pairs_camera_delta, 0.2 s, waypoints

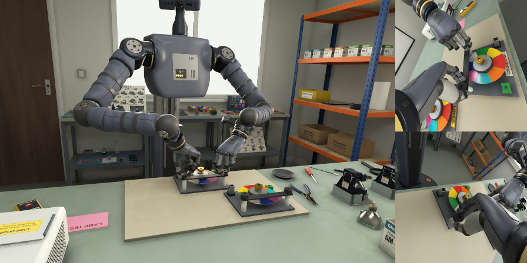R -49 152 886, -4 97 24, 60 -17 78, 27, tips 15 26 125, 24 67 126, 6 68 125, -10 40 66, -21 39 59. L 101 146 932, -3 97 25, 73 -15 66, 25, tips 16 -27 124, 24 -67 125, 6 -68 125, -9 -40 63, -21 -39 57. Base. Camera 444, 3 -97 -24

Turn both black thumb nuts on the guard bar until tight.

R: rotation rx=+1.0 ry=-26.7 rz=-6.7 grip=-2 thumb thumb_x=+0 thumb_y=+3 thumb_z=+0 index index_x=+0 index_y=-2 index_z=+0 middle middle_x=+0 middle_y=-1 middle_z=+0 ring ring_x=+0 ring_y=+0 ring_z=-1 little little_x=+0 little_y=+1 little_z=+0 | L: rotation rx=+0.7 ry=-26.6 rz=-7.1 grip=-1 thumb thumb_x=-1 thumb_y=-1 thumb_z=+0 middle middle_x=+1 middle_y=+2 middle_z=+0 ring ring_x=+0 ring_y=+0 ring_z=+3 little little_x=+0 little_y=+0 little_z=+3 | base forward=+0 left=+0 turn_left=+0.0
